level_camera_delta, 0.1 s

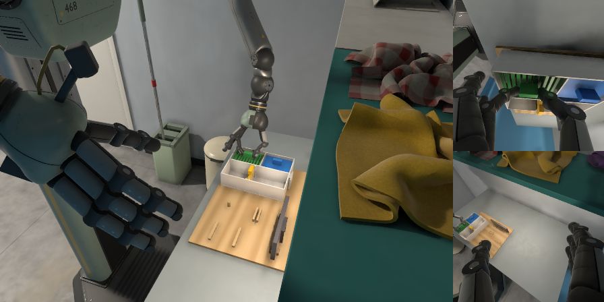R -86 234 255, 76 64 13, 23 -8 -97, 126, tips 0 -75 145, 23 74 147, 0 74 147, -23 74 147. L 74 651 836, -18 89 -42, 93 2 -36, 26, tips 0 23 145, 23 -78 144, 0 -21 146, -23 -79 145. Base. Camera 726, 0 61 79, 100 0 0

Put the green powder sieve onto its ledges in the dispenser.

R500500500500500500500 L500503500501500499485t500485494i500500500m500523491r500500500
